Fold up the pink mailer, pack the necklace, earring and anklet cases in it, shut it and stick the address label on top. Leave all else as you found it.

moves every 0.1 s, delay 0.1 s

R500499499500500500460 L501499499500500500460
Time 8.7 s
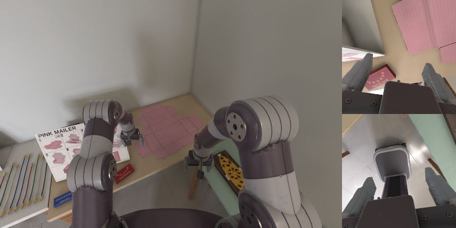C544 R530665327500600500600500499094e538547293 L442685375500600501600500499094e446576328

R504507502500507500460 L514501494500494500460
R511519506500519499460 L535503487500484500460
R516527509500526499475 L549504484500479500476
R517528510500528499500 L553504483500478500500
R516528510500528499500 L553504482500477500500
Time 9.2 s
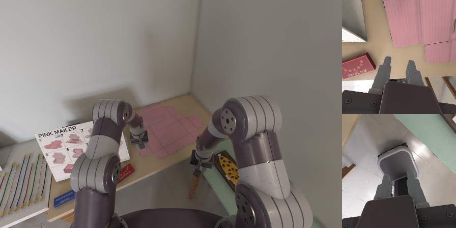C544 R535674330501600499595499470030e539552300 L458687370500600501597500523030e454575328

R515528510500528499500 L552504482500477500500
R515528509500528499500 L552505481499478499500
R516527510501528499500 L552505482500478499500
R512520507501521499500 L538503487500483499500
R505508503501509499500 L517500494
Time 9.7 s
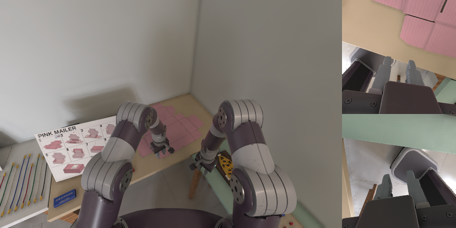C544 R543690336501600497567497426030e543565314 L486690360499600500579501561030e472575324

L503499498
L499499499500500499500
hold
R500499499500500500500
hold
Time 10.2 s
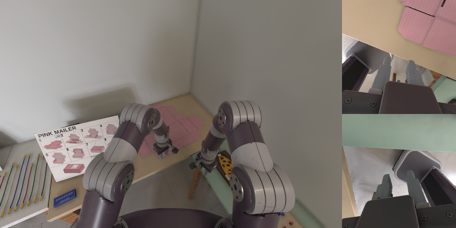C544 R544691336502600498564497423030e544566316 L488690360500600500577500564030e475575323

hold
L499499498
hold
hold
hold
B503501499
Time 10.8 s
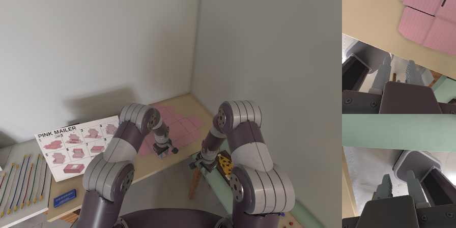C544 R544691336502600497564497423030e543566316 L488690360500600500577500564030e475575323

B512504496
B524509492
B535513488
L498501504 B545516484
B552518482
